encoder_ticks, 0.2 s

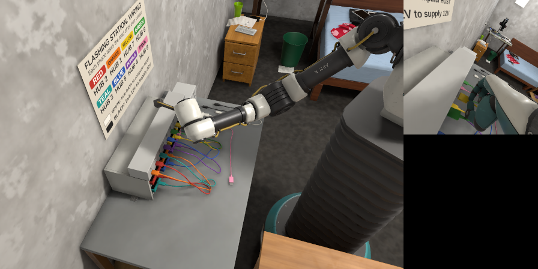R joints 32 29 61 -9 -113 131, 409 -569 943, 13 -15 -98, -86 -51 -3, 0, tips 17 38 107, 19 52 109, 7 45 63, -10 43 56, -22 42 51. Torso joints 438. Base. Camera 874 9 1768, -45 -47 -76, -72 69 0
2411,2374,2742,1941,766,3544,0,17,38,107,19,52,109,7,45,63,-10,43,56,-22,42,51,438,0,0,2048

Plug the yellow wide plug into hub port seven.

2418,2376,2730,1939,772,3542,0,21,58,93,24,32,93,7,45,63,-10,43,56,-21,42,51,438,0,0,2048
